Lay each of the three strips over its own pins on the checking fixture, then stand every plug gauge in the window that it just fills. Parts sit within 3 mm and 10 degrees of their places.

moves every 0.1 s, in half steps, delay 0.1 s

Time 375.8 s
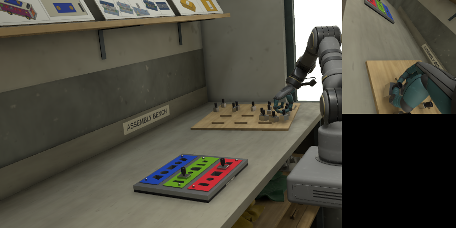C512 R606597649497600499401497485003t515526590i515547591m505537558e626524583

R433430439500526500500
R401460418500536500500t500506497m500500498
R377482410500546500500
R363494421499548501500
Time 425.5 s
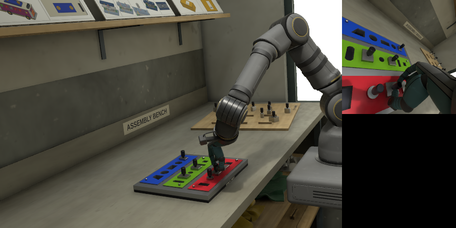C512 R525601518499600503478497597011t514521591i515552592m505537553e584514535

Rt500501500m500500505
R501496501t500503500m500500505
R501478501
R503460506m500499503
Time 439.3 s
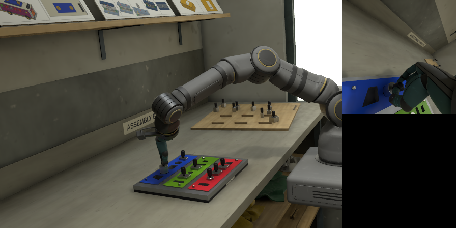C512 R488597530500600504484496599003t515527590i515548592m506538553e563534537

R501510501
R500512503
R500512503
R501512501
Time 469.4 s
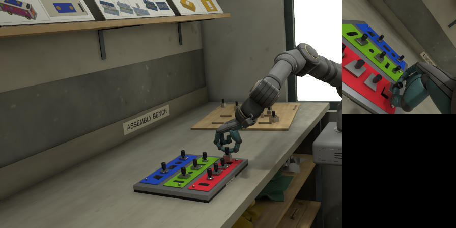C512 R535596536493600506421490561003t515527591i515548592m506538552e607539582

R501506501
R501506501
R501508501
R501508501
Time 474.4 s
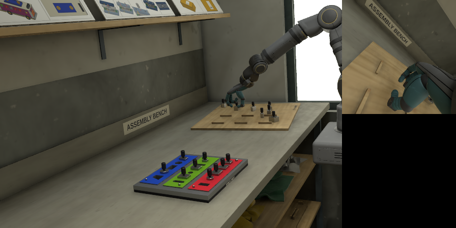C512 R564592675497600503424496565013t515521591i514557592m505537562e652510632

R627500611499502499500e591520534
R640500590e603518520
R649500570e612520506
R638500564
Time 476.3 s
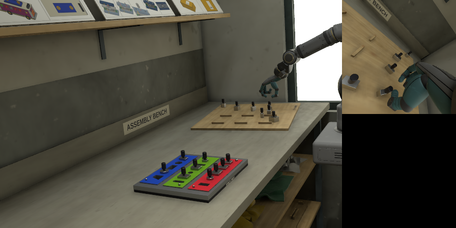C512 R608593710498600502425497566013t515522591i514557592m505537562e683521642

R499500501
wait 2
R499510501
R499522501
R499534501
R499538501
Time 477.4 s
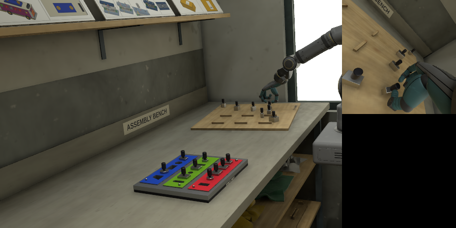C512 R607600710498600502425497566013t515522591i514557592m505537562e682522645

hold
hold
hold
Rt500505500i501495500
hold
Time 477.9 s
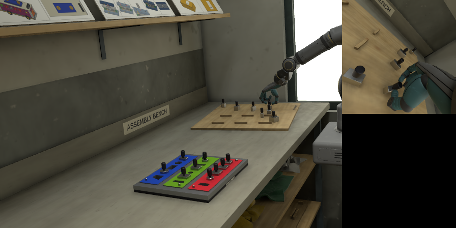C512 R607601710499600502425498566013t515522591i514557592m505537562e681522645

Ri500495500
Ri500495500
Ri500495500
Rt500502500i501494500
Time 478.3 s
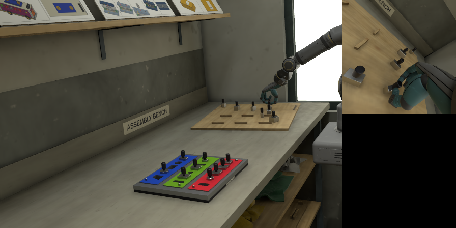C512 R607601710499600502425498566005t515526591i515551592m505537562e681522645

Rt500503499i501496499
Rt500500498i500498498
Rt500502497i500497497m500500498
Rt501505497i501495497m500500497
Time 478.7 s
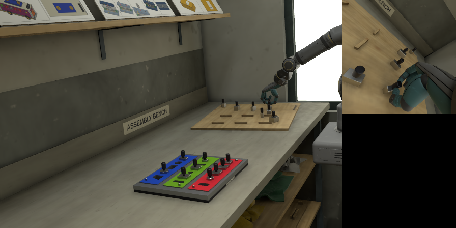C512 R607601710499600502425498566003t514527591i515548592m505537562e681522645

R499488501
R499466501t501506498i501494498m500500497
R496438496500498500500
R490410481500496500500m500500497e519486471
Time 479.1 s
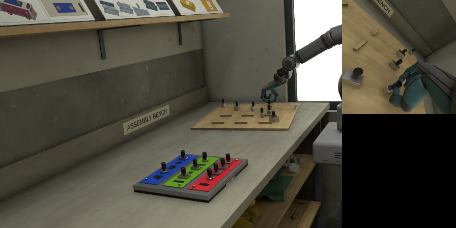C512 R607598710499600502424498566003t515527590i516547591m505537558e681521644

R470408457500492500500t501506498i501494497
R437432427500486500500
R401464409500480500500m500500498
R371486410500476500500
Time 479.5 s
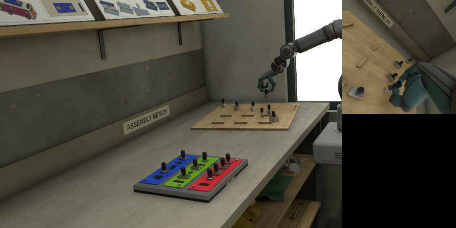C512 R602585703498600502421498562002t515527590i515547592m505537556e682518639

R360494413500476500500
R361498406499476501500m500500498
R370500395499478501500e426490505
R379500384499478501500e429488496
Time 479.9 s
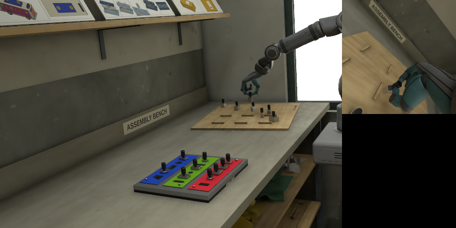C512 R582584690499600502415498552002t515527590i515547592m505537554e671515640

R386500374500480500500e429486488
R396498367500480500500
R405498361500482500500
R413498356500482500500
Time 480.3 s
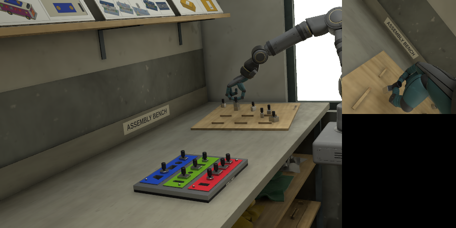C512 R561584667498600501409498540002t515527590i515547592m505537553e659513638

R422500350500482500500
R432500346499482501500e447492465
R442500342499480501500e452494465
R453498339499480501500e457496467
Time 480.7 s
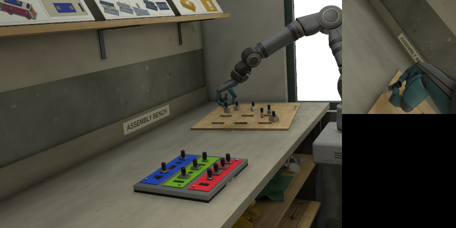C512 R548584642498600501405498531002t515527590i515547592m505537553e649510632

R461498337500480500500e458496463
R470498334500480500500e461498463
R478500334500478500500e461500465
R483500333499476501500e459504467
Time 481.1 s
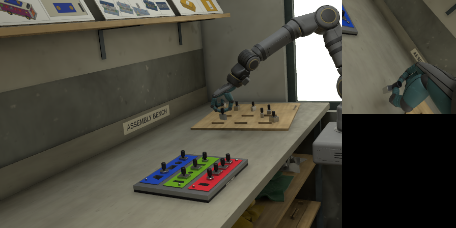C512 R542584616498600501402498520002t515527590i515547592m505537553e642510626

R481498334499476501500e451512472
R473498334499474501500
R460498338500474500500
R444500342500474500500
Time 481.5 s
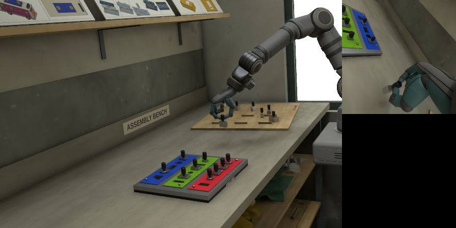C512 R539584592498600501400498508002t515527590i515547592m505537553e634511621

R434500346500476500500
R426500349499476501500
R422498350499476501500e396586431
R419498353499476501500e404598412
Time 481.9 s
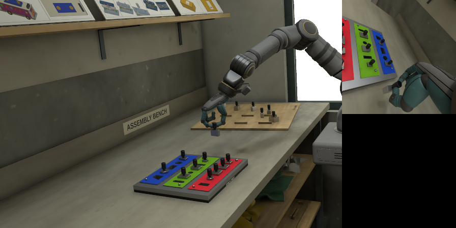C512 R527584563498600501400498492002t515527590i515547592m505537553e618520615

R427514367499480501500e419600405
R441538393499484501500
R459556429499488501500
R478560463
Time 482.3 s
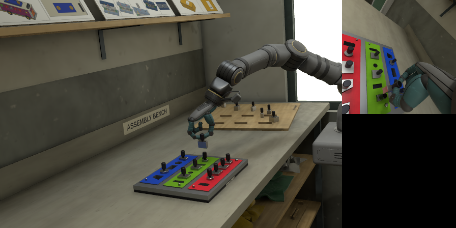C512 R516587541499600500402499481002t515527590i515547592m505537553e604536600

R489550489
R497532500
R499516501
R500506503
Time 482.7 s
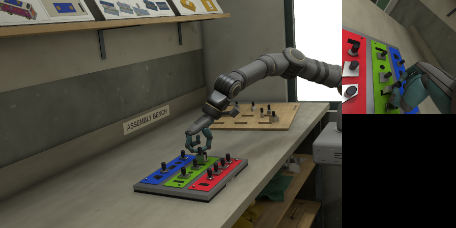C512 R514595538498600500402498479002t515527590i515547592m505537553e601542596

hold
hold
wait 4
R503496503
hold
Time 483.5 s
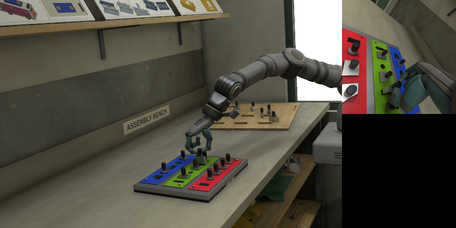C512 R514596538498600500402498479002t515527590i515547592m505537553e601542596

hold
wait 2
R500500503499500501500
R499506504494500503500
R498508507493500504500
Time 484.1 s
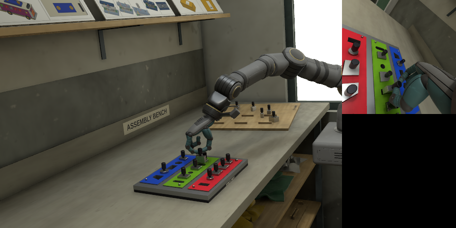C512 R514596538498600500402498479002t515527590i515547592m505537553e601542596

R498508507
R500506506496498501500
R500506503
R501506501
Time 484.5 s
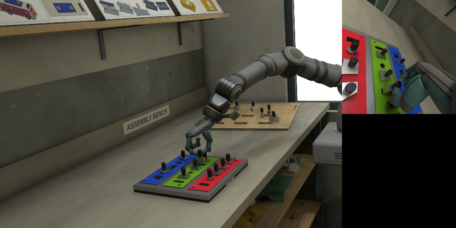C512 R514597539496600497402496479002t515527590i515547592m505537553e601541598

R501508501
R501510501
R501510501
R501512501
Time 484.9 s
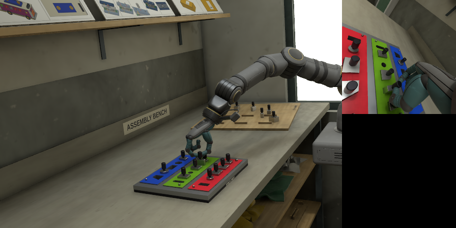C512 R514599539496600496402496478002t515527590i515547592m505537553e601542599

R501512501
R501512501
hold
hold
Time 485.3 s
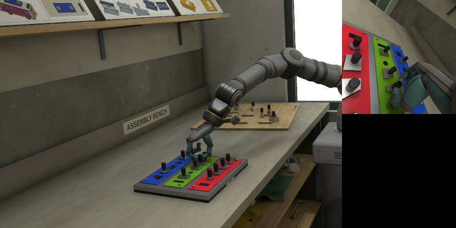C512 R514601539496600496402496478002t515527590i515547592m505537553e600542599

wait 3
R500500503
hold
hold
Rt500504498i501496498m500501500
R500502500t500501500i500499500m500501500
Rt500499500i500501500m500499500
Rt500498500i500502500m500499500
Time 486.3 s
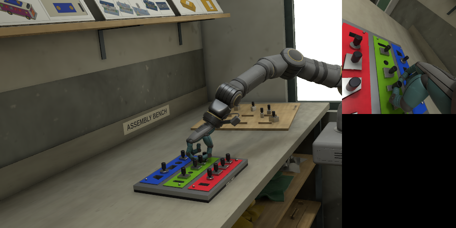C512 R514601539496600496402496478003t515527590i516547592m505537553e600543599

R501500501t500498500i500502500
Rt500497500i500503500
Rt500494500i499508500m500500502
Rt499496500m500500505
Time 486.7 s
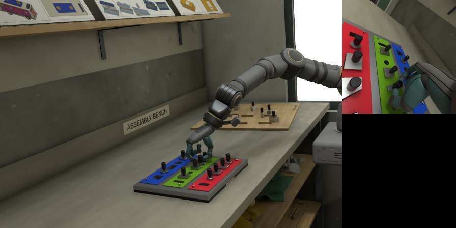C512 R514602539496600496402496478006t515524590i515550592m505537553e600543598

Rt499499500m500500506
Rm500500505
R500494503m500500505
R500476503
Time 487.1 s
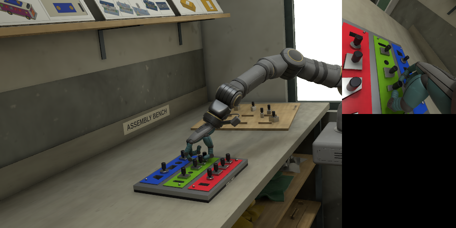C512 R514602539496600496402496478013t514521590i515557592m505536559e600543598

R501452507500502500500
R505428523500504503500
R511418548500508503500
R520438589501512504500e534438564
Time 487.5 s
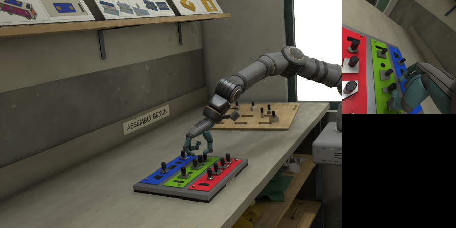C512 R514598539496600496402496479012t514521590i514557592m505536562e601540599

R528464626503518506500e548430581
R533488652504522507500e561428586
R537498662504524507500
R539502663504524507500
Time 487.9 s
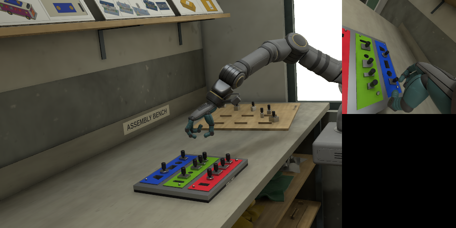C512 R517588557492600497401492488012t514521590i514557592m505536562e609529611

R537502665504524507500
R537502665504524507500
R536500663504524507500e570456532
R536500663504524507500
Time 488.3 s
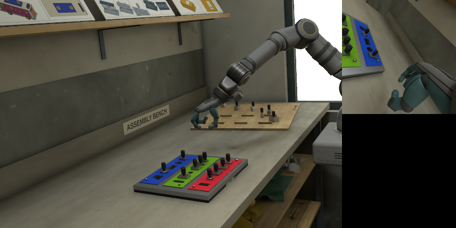C512 R523588583487599501401487501012t514521590i514557592m505536562e621519619

R533500663504524507500
R529502665504524507500
R520500664504524507500
R510500666504524507500
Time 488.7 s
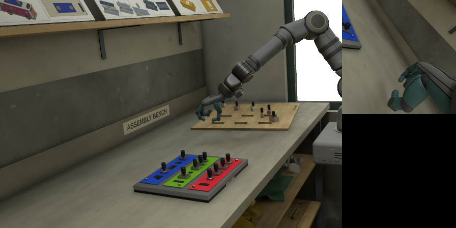C512 R528588610483598505402482513012t514521590i514557592m505536562e631513623

R502500666504522507500
R496500665504522507500e502516542
R493500665504522507500e498522549
R496500665504522507500e496526551
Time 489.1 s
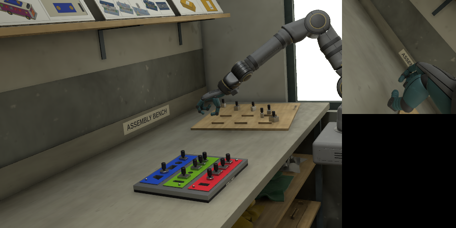C512 R529589637480598509406478525012t514521590i514557592m505536562e634513627

R503500667504522507500e499526548
R514500664503522509500e505524545
R526500664504522510500e509524544
R537500662504522510500
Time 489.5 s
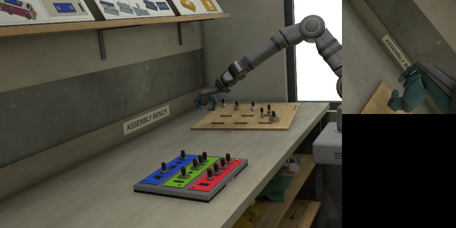C512 R529589664478596514411474536012t514521590i514557592m505536562e634517635

R546500659506522509500
R554500656506522509500
R560498654506524509500
R566500651504524510500
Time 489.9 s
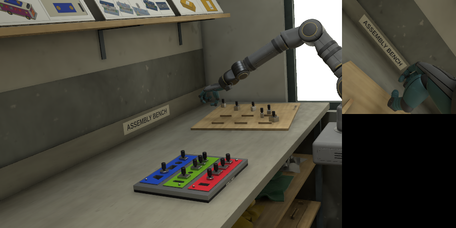C512 R534589687475595518416469545012t514521590i514557592m505536562e636521642

R568498651504526510500
R568500651504526510500
R567498652504526510500
R560500654504526510500
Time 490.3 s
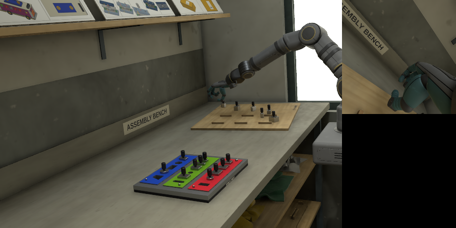C512 R545589711473593524425464555012t514521590i514557592m505536562e639525648

R553498652506524509500
R543500645504522507500
R535498631504520507500
R525500606503516506500
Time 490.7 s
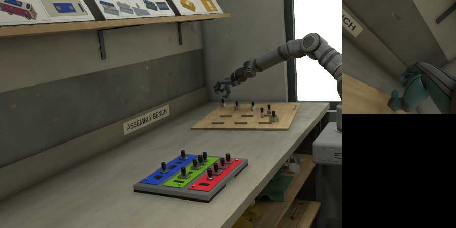C512 R555589739472591530436459565012t514521590i514557592m505536562e643537659

R519500579503512506500
R511500548
R505500523
R501500507501502501500
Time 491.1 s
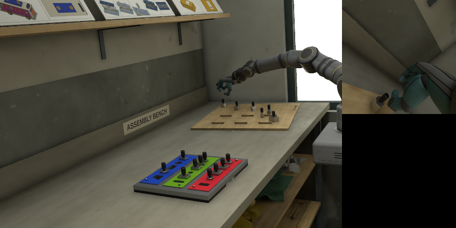C512 R559589753472590533442457569012t514521590i514557592m505536562e642550664

hold
hold
hold
hold
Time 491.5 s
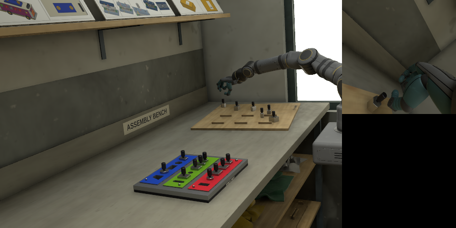C512 R559589755472590534444456570012t514521590i514557592m505536562e641550664

hold
R499498499
R497498497
hold
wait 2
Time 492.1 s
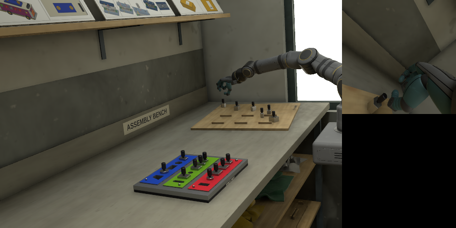C512 R559589754472590534444456570012t514521590i514557592m505536562e641550664

R500502500
R500514500
R500528500
R499542499500500497500
R499550499
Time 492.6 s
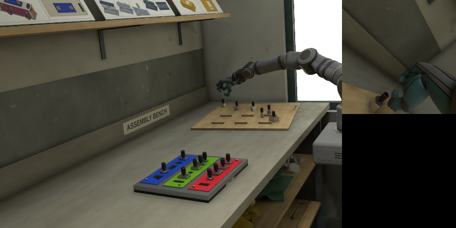C512 R559591755472590534444456570012t514521590i514557592m505536562e641550664

R499548499
R500540500
R500524500
hold
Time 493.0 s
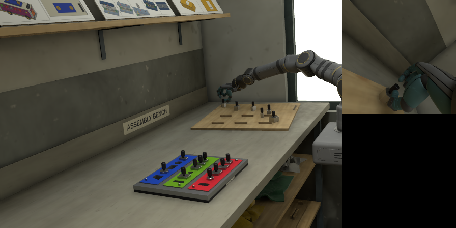C512 R559599754473590534443456570012t514521590i514557592m505536562e639553664

hold
hold
Rt500503500i500497500
Rt500505500i500495500
Rt501505500i501495500
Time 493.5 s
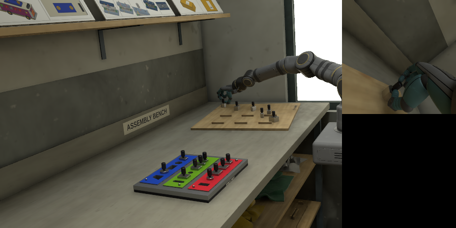C512 R559600754473590534443456570011t514523590i514556592m505536562e639553664

Ri501495500
Ri501495500
Rt500497500
Rt500499499i500498498
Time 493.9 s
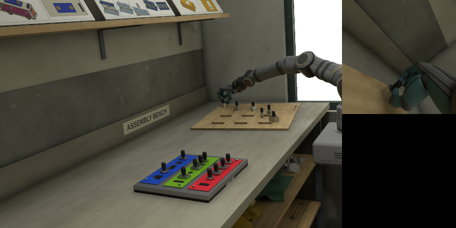C512 R559600754473590534443456570005t515526591i515551592m505536562e639553664

Rt500503498i500497497m500500498
R500496500t500505498i500496497m500500497
R500478500
R500452497t501506498i501495499m500500497e513486502
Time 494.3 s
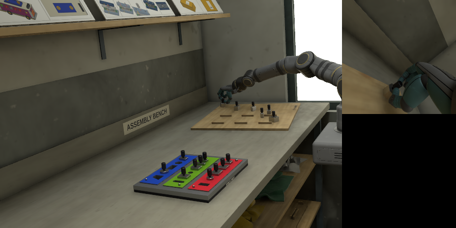C512 R559600754473590534443457570004t515526590i515548590m505536560e639553664

R496422484500498500500m500500497
R489404463500496500500i501495499
R474418422499490499500t501507497m500500497
R459448383497486497500t500507497
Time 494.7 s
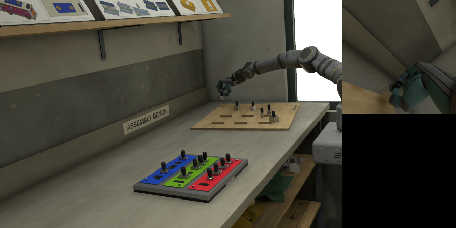C512 R558590753473590534443456569003t515526591i516547591m505536557e641548664

R443480358497482494500m500500498
R430494353497480494500m500500498e477420442
R417500354497478494500e468446447
R409500357496478493500e465466456
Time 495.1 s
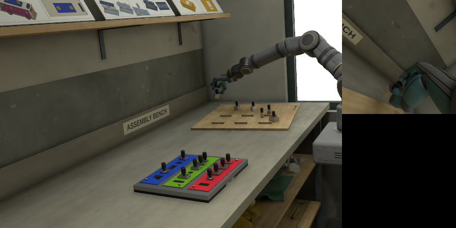C512 R548584729471591530435458563003t514526591i516547591m505536554e641532655

R406502357496480493500m500501499e461476457
R407500356497480494500e460480458
R415500352496480496500e462482458
R423498349496480496500e467480457
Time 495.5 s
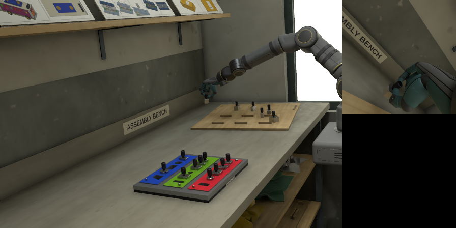C512 R533584706471592525426462556004t514526591i516547591m505537553e634527648

R434500343496482496500e472478454
R446498341499482496500e477476453
R460498335499482496500
R473498334499482496500
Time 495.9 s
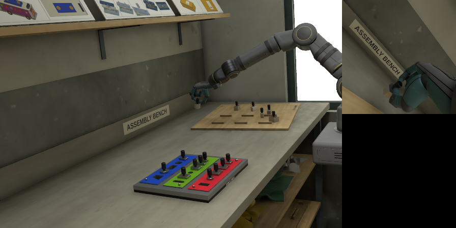C512 R523584684471593521421464549004t514526591i516547591m505537553e629524640

R490498332496484496500
R500500330496484496500
R507500332497484494500
R507500332497482494500
